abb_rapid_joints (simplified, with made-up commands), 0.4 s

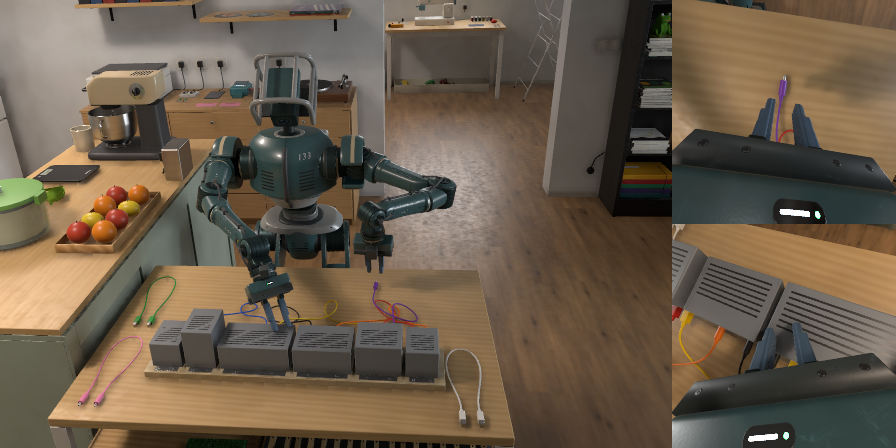R joints 91 -5 -104 36 97 -44 10, 704 65 106, 52 36 -77, 54 -84 -2, 25. L joints 73 61 -72 110 93 -107 -139, 375 293 82, -25 3 -97, 13 99 0, 25. Torso joints 301. Base. Camera 1986 354 1020, -89 -10 -44, -9 100 -4
T_ROB_R: MoveAbsJ [91.1,-4.6,-103.5,36.1,96.7,-44.2,9.6], v10, fine, tool0;
T_ROB_R: g_MoveTo 24.6;
T_ROB_L: MoveAbsJ [73.2,61.0,-72.0,109.6,93.2,-106.9,-138.6], v10, fine, tool0;
T_ROB_L: g_MoveTo 25.2;
Set_torso [301.4];
Set_base [0.0,0.0,0.0];

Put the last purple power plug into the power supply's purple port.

T_ROB_R: MoveAbsJ [88.6,-6.5,-102.5,31.4,98.3,-44.9,5.8], v50, fine, tool0;
T_ROB_R: g_MoveTo 25.0;
T_ROB_L: MoveAbsJ [71.6,61.0,-72.4,108.9,92.6,-105.2,-138.0], v30, fine, tool0;
Set_torso [300.4];
Set_base [0.0,0.2,0.0];
